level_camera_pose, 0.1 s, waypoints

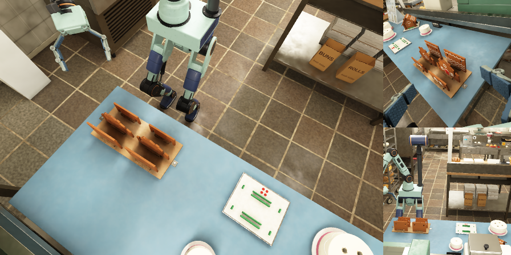R -338 585 476, 28 57 -77, -94 0 -34, 138. Base. Camera 819, 5 92 39, 100 -5 0
R416646369528557423406500466138 B500500500

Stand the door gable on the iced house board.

R415648367529558424406500465098
